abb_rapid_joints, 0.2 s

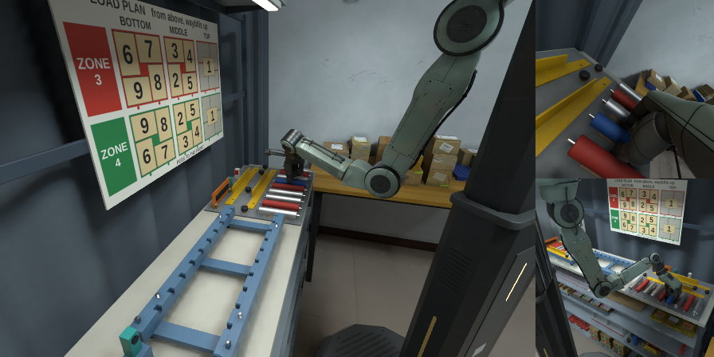R joints -28 9 97 -35 -88 62, 580 135 888, 2 -2 -100, 78 -63 3, 13, tips 20 33 149, 21 78 151, 8 52 90, -13 49 80. Torso joints 741. Base. Camera -343 676 1385, 83 -38 -41, -41 -91 2
MoveAbsJ [-27.6,8.6,96.8,-35.3,-88.3,62.2], vmax, fine, tool0;
g_MoveTo 13.1;
Set_thumb [19.6,33.2,149.5];
Set_index [20.8,78.5,150.6];
Set_middle [7.9,52.4,89.7];
Set_ring [-13.2,48.6,79.8];
Set_torso [740.7];
Set_base [0.0,0.0,0.0];

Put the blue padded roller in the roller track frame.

g_MoveTo 0.0;
Set_thumb [20.6,49.2,144.5];
Set_index [22.8,63.5,145.6];
Set_middle [7.9,51.4,85.7];
Set_ring [-13.2,48.6,75.8];
